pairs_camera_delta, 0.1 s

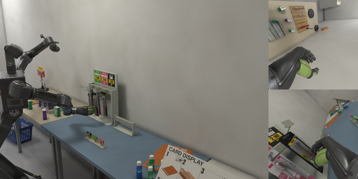R -345 148 2193, 79 -17 59, 61 12 -79, 16, tips 15 30 124, 21 62 126, 4 61 126, -13 55 122, -27 57 109. L -747 -434 2502, 32 -38 87, 47 -73 -50, 28, tips 15 -25 124, 21 -68 125, 4 -68 125, -13 -69 121, -27 -70 110. Base. Camera 863, -1 -97 -26

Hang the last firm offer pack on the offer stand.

R: position x=+13 y=-4 z=+10 rotation rx=-0.3 ry=+0.6 rz=+1.5 grip=-15 thumb thumb_x=+0 thumb_y=+3 thumb_z=-1 index index_x=+0 index_y=-2 index_z=-1 middle middle_x=+0 middle_y=-1 middle_z=+0 ring ring_x=+0 ring_y=+0 ring_z=+0 little little_x=+0 little_y=+0 little_z=+0 | L: position x=+0 y=+0 z=+0 grip=-1 thumb thumb_x=+0 thumb_y=+0 thumb_z=+0 index index_x=+0 index_y=-1 index_z=+0 middle middle_x=+0 middle_y=+0 middle_z=+0 little little_x=+0 little_y=+0 little_z=+0 | base forward=+0 left=+0 turn_left=+0.0
